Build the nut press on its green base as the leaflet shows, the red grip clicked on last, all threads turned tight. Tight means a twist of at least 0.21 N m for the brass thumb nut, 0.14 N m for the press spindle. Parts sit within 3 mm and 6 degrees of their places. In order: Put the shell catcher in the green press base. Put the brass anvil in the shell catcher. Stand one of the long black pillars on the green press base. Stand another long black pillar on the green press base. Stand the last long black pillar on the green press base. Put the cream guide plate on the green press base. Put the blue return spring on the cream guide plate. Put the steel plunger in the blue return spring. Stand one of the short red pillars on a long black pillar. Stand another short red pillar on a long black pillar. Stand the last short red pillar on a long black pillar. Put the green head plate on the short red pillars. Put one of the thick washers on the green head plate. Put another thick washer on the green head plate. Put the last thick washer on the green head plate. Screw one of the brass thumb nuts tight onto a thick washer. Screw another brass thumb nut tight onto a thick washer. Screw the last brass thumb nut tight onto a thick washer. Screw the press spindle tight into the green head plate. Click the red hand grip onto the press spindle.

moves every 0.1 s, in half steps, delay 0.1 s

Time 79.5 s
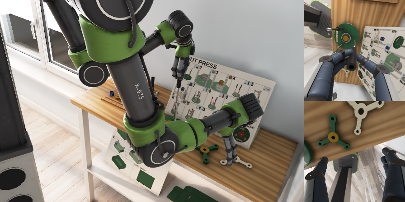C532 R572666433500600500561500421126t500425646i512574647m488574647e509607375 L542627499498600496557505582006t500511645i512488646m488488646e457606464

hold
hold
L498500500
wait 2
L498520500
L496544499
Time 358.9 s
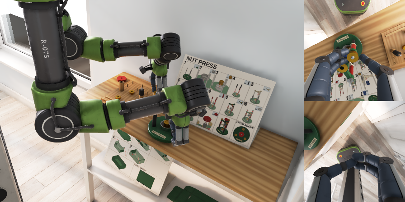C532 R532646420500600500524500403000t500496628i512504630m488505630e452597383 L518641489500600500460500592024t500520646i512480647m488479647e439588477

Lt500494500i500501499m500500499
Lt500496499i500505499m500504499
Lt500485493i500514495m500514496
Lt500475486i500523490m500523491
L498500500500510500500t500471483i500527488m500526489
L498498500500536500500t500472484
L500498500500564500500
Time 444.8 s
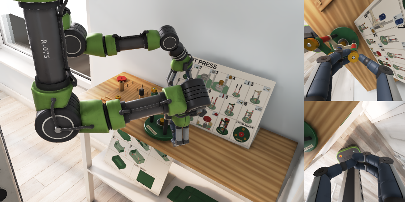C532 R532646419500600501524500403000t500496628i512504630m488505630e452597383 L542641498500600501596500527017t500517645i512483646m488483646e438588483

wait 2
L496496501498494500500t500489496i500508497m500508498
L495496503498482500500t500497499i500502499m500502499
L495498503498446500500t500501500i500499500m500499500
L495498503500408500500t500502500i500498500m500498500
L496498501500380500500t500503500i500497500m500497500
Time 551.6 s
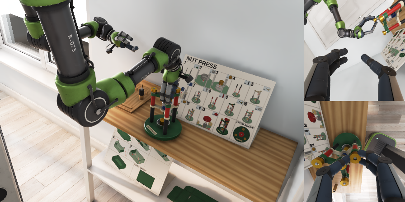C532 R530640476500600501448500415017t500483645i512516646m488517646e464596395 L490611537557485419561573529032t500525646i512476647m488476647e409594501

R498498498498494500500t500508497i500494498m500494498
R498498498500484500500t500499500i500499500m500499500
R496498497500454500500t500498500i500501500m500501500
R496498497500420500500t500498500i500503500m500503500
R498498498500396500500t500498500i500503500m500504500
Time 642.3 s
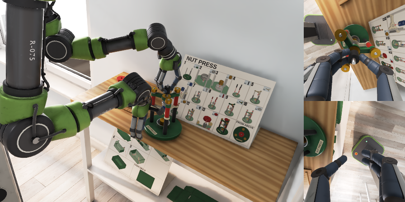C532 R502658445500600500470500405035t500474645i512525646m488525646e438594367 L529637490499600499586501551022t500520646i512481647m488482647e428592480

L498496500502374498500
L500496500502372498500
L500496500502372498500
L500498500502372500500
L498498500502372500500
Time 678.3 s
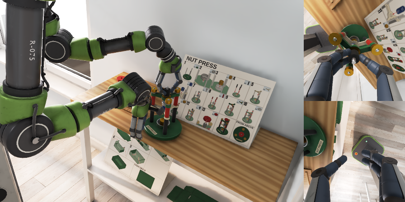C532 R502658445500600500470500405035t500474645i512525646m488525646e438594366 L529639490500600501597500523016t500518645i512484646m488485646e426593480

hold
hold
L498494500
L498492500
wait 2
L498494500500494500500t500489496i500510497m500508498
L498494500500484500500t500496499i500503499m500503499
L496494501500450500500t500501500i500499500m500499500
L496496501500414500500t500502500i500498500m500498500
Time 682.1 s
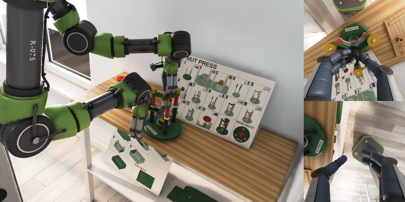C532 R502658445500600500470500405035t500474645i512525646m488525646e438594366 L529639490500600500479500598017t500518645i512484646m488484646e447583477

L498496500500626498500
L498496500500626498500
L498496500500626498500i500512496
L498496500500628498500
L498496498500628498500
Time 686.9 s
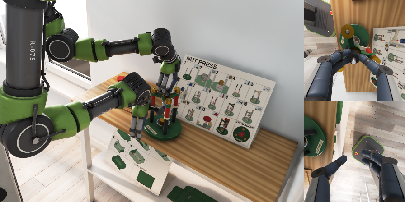C532 R502658445500600500470500405035t500474645i512525646m488525646e438594366 L529640490499600500582501558016t500518645i512484647m488484646e428592479

L498496500499568496500
hold
hold
hold
L498496500500500500500
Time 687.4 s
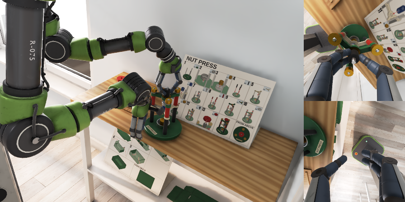C532 R502658445500600500470500405035t500474645i512525646m488525646e438594366 L529640490500600500597500523016t500518645i512484647m488484646e426593480

L498496500500498500500t500488496i500509497m500508497
L498496500500494500500t500496499i500503499m500503499
L498498500500482500500t500501500i500499500m500499500
L496498501500450500500t500502500i500498500m500498500
L496500501500414500500t500502500i500498500m500498500
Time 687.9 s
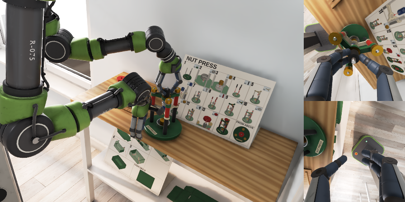C532 R502658445500600500470500405035t500474645i512525646m488525646e438594366 L529640490500600500596500528019t500519645i512483647m488483647e426593480

L496500501500388500500
L498500500500378500500
L500498500502374500500
L500498500502372500500t500500499
L498496500502372498500
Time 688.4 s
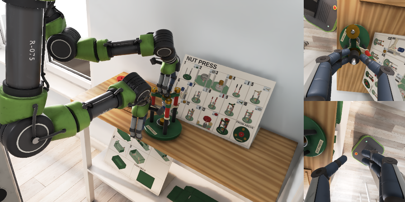C532 R502658445500600500470500405035t500474645i512525646m488525646e438594366 L529640490499600499548501588023t500521645i512481647m488481647e433590478

L496496501502372498500
L498496502502372500500i500499500m500499500
L496498501500380500500t500500501
L496498501500414500500
L496498501500452500500i500499500m500499500
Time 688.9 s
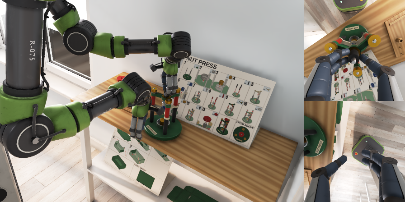C532 R502658445500600500470500405035t500474645i512525646m488525646e438594366 L529640490501600500457500590024t500521645i512480647m488480647e450582477

hold
hold
hold
Lt500501500
L498498500500502500500t500495500i500506500m500505500
L498498500500504500500
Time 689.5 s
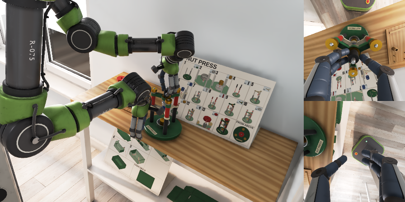C532 R502658445500600500470500405035t500474645i512525646m488525646e438594366 L529640490500600500450500586024t500521645i512480647m488480647e451581477

L498498500500506500500i500506500m500505500
L498500500500508500500t500497499i500503499m500502499
L498500502500530500500t500491496i500507496m500506497
L498500502500566500500t500485494i500512495m500511496
L500500500500600500500t500484493i500513495m500512496
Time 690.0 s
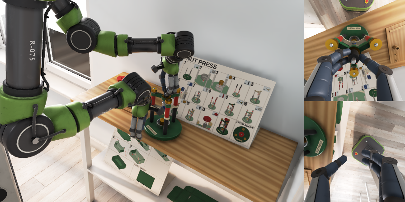C532 R502658445500600500470500405035t500474645i512525646m488525646e438594366 L529640490500600500455500589018t500518646i512483647m488483647e450581477

L500498500500618500500m500512496
L500498500500626500500
L498498500500628498500
L498498500500628498500
L498496500500626498500
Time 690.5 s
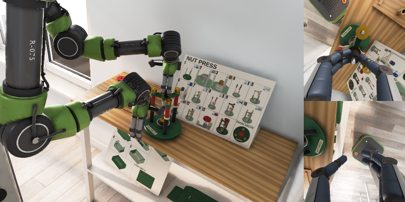C532 R502658445500600500470500405035t500474645i512525646m488525646e438594366 L529640490499600499532501595016t500517645i512484646m488483646e438588477

L498496498500626498500
L498496498500626498500
L498496498501606496500
L498496500501568496500
hold
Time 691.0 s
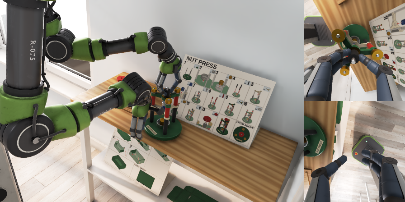C532 R502658445500600500470500405035t500474645i512525646m488525646e438594366 L530640490499600500595500530016t500517645i512484646m488483646e427593480

hold
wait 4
L496494499
hold
hold
hold
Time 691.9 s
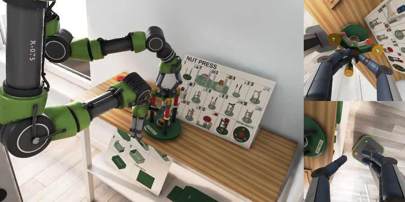C532 R503658445500600500470500405035t500474645i512525646m488525646e438594366 L529640490500600500597500523016t500517645i512484646m488483646e426593480

L496494499500494500500t500492497i500506498m500506498
L496496499500482500500t500499500i500501500m500501500
L496496499500450500500t500501500i500498500m500498500
L496496501500416500500t500502500i500497500m500497500
L496498501500392500500
L498500502500380500500
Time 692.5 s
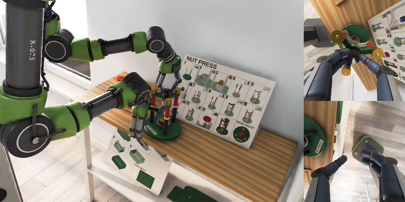C532 R502658445500600500470500405035t500474645i512525646m488525646e438594366 L529639490500600500590500544021t500520646i512482647m488481647e427592480

L498500500502376500500
L500498500502376500500
L498496500502376498500
L498496500502376498500
L496498501502376500500
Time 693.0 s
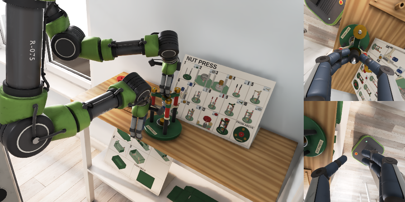C532 R502658445500600500470500405035t500474645i512525646m488525646e438594366 L529640490500600499525501597023t500521645i512481647m488480647e438588477

L496498501500382500500i500499500
L496498501500416500500
L496496501500454500500
Lt500501500
hold
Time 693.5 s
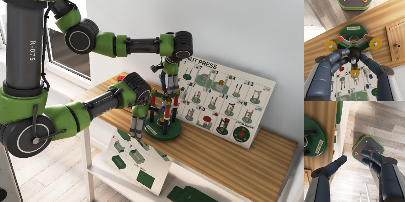C532 R502658445500600500470500405035t500474645i512525646m488525646e438594366 L529640490501600500456500590023t500520645i512480647m488480647e450582477

hold
hold
hold
L498500500
L500502500
hold
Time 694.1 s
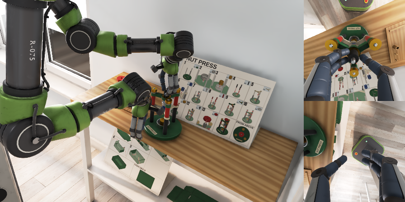C532 R502658445500600500470500405035t500474645i512525646m488525646e438594366 L529640490500600500454500589024t500521645i512480647m488480647e450581477

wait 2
Lt500496500i500505500m500504500
L498498500500504500500m500505500
L498498500500508500500t500496500i500505500m500505500
L498498500500516500500t500499500i500502500m500501500
L498500502500546500500t500494498i500506498m500504499
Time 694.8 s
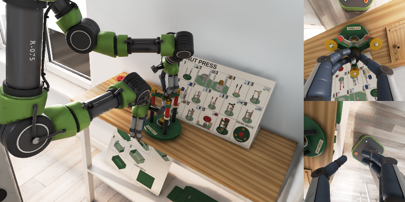C532 R502658445500600500470500405035t500474645i512525646m488525646e438594366 L529640490500600500456500590020t500519646i512483647m488483647e450581477

L498500502500580500500t500488495i500510496m500508497
L498500502500608500500t500483493i500513494m500512495
L498498500500620500500t500485494i500513495
L498498500502624498500t500485494i500513495
L498498500502624498500
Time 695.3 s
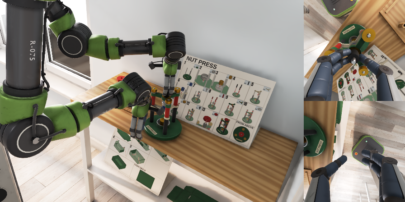C532 R502658445500600500470500405035t500474645i512525646m488525646e438594366 L529640490499600499508501600016t500518645i512484646m488484646e442586477

L498496500500624498500
L498496500500624498500
L498496500500624498500
L498496500500618498500
L498496500500584498500
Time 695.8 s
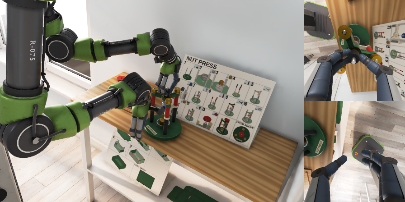C532 R502658445500600500470500405035t500474645i512525646m488525646e438594366 L529640490499600500582501557016t500518645i512484646m488485646e429592479

L498496500498546498500
hold
hold
hold
hold
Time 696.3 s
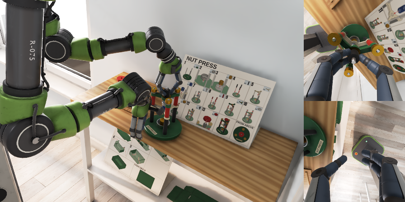C532 R502658445500600500470500405035t500474645i512525646m488525646e438594366 L529640490500600500597500523016t500518645i512484646m488485646e426593480

hold
hold
L498494502
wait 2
L498492502500494498500t500492497i500507498m500505498
L498492502500484498500t500501500i500501500m500501500
L497492504500450500500t500502500i500499500m500499500
L495494503500414500500t500503500i500497500m500498500
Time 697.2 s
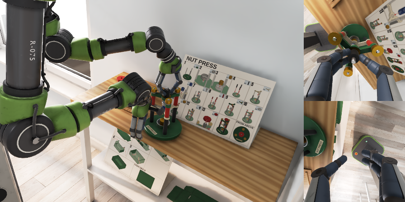C532 R502658445500600500470500405035t500474645i512525646m488525646e438594366 L529640490500600500596500528019t500519645i512483647m488483647e426593480

L496496501500388500500t500503500i500496500m500497500
L496500499502376500500m500498499
L498500500502372500500i500498500
L498498500502372500500i500498500m500498500
L498498500502372498500t500501500
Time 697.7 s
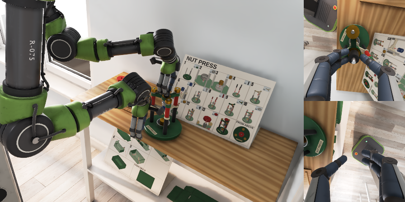C532 R502658445500600500470500405035t500474645i512525646m488525646e438594366 L529640490500600499547501588026t500522645i512479647m488480646e433590478

L498496500502378498500
L498496500502412500500m500499500
hold
Lm500499500
L496500501500496500500
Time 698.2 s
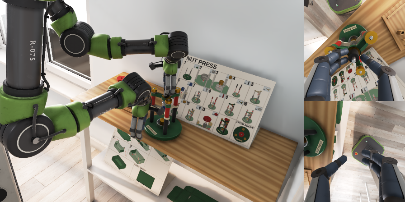C532 R502658445500600500470500405035t500474645i512525646m488525646e438594366 L529639490500600500484500599028t500523645i512478647m488478646e445584476

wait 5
L498500500
hold
L498500500
hold
hold
Lt500496500i500506499m500505500
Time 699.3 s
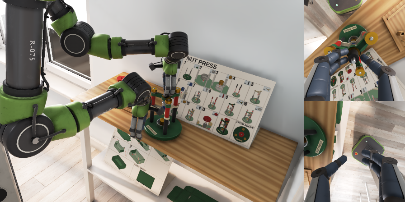C532 R502658445500600500470500405035t500474645i512525646m488525646e438594366 L529640490500600500483500599028t500523645i512478647m488478646e445584476

hold
Lt500496500i500506499
Lt500496500i500505500m500505500
Lt500496500i500499500m500500499
Lt500492497i500507498m500507498
Lt500482492i500515494m500515494
Lt500475487i500522491m500522491
L498498500500510500500
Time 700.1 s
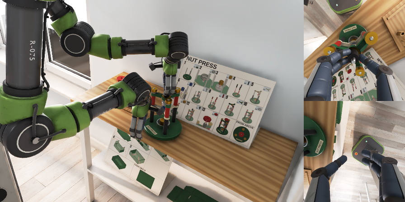C532 R502658445500600500470500405035t500474645i512525646m488525646e438594366 L529640490500600500483500599016t500516644i512484646m488483646e445584476

L498498500500526500500t500478489i500519492m500519492
L498498500500542500500t500484493i500515494m500515495
L498498500500550500500
L498498500500550500500
L498498500500546500500
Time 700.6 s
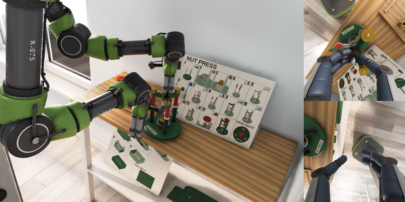C532 R502658445500600500470500405035t500474645i512525646m488525646e438594366 L529640490500600500505500600016t500517644i512484646m488484646e442586477

L498498500500536498500
Lt500482492m500516494
Lt500479491i500518493m500518493
Lt500477489i500520492m500520492
Lt500476488i500521491m500521491
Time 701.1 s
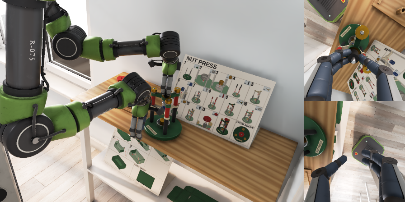C532 R502658445500600500470500405035t500474645i512525646m488525646e438594366 L529640490500600500524500597016t500517644i512484646m488484646e438588477

hold
L498498500502504500500i500520491m500520491
L498498500502516500500
L498498500500530500500
L498498500500538500500
L498496500500538500500
L498496500500528500500
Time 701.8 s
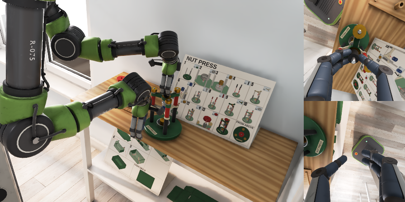C532 R502658445500600500470500405035t500474645i512525646m488525646e438594366 L529640490500600500536500593015t500517644i512485646m488484646e436589477

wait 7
L498494500
hold
hold
L498494500500520498500
L498494500500538498500
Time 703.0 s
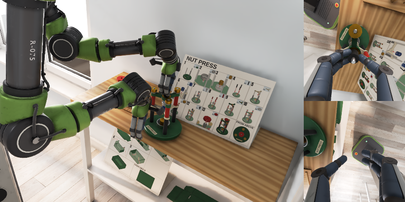C532 R502658445500600500470500405035t500474645i512525646m488525646e438594366 L529640490500600500547500588015t500517644i512485646m488484646e434590477

L498494500500536498500
hold
hold
hold
hold
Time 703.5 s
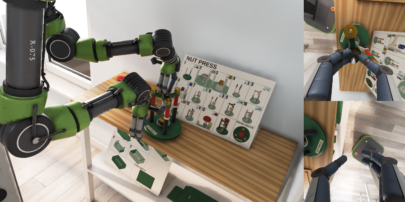C532 R502658445500600500470500405035t500474645i512525646m488525646e438594366 L529640490500600500561500579015t500517644i512485646m488484646e432591478

Lt500488495i500511496m500511496
Lt500501500i500501500m500501500
Lt500501500i500499500m500499500
Lt500502500i500498500m500497500
L498498500500502500500t500503500i500497500m500497500
Lt500508500i500491499m500492499
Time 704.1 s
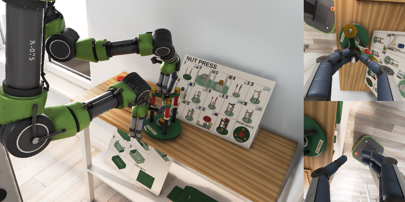C532 R502658445500600500470500405035t500474645i512525646m488525646e438594366 L529639490501600500561500579022t500520645i512481647m488481647e432591478

Lt500517500i500481499m500484499
Lt500519501i500479500m500481500
Li500485500
hold
Li500498500
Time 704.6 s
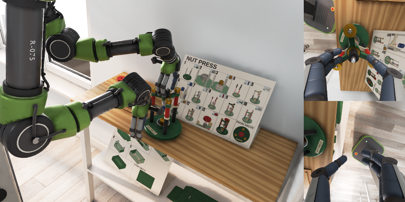C532 R502658445500600500470500405035t500474645i512525646m488525646e438594366 L529639490500600500562500579060t500539646i512461646m488462647e432591478

Lt500502500
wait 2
L498486500t500502500
L498466500
L493448507t500501500
L484440520500498500500
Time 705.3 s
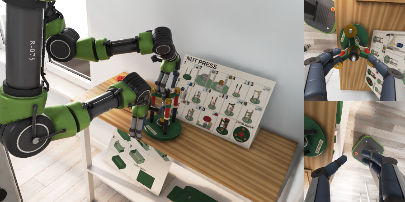C532 R502658445500600500470500405035t500474645i512525646m488525646e438594366 L529637490500600500562500579064t500542646i512460646m488461647e432591478

L466452545500496502500t500499500
L448470574498492502500
L433494600498490502500
L427510615498488502500
L426522621498488500500
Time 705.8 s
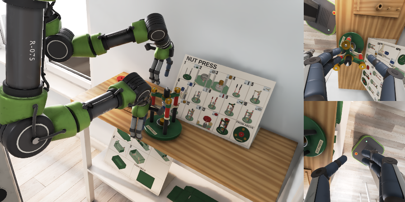C532 R502658445500600500470500405035t500474645i512525646m488525646e438594366 L521630503500600499558501581064t500541646i512460646m488461647e428592481

L428530621500486500500
L430536620500486500500
L432540620500488500500
L436542621500488500500
L436546621502488500500
